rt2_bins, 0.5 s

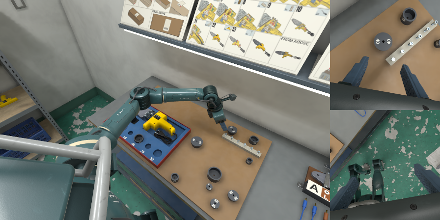R 382 -292 1159, 0 0 -100, 0 -100 0, 110. L 638 337 906, 42 -15 -89, -33 -94 0, 64. Base. Camera 219 -112 1561, 18 68 -71, 96 -29 -4

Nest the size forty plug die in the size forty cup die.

0 128 128 128 128 128 128 0 174 119 106 126 125 165 107 128 128 128
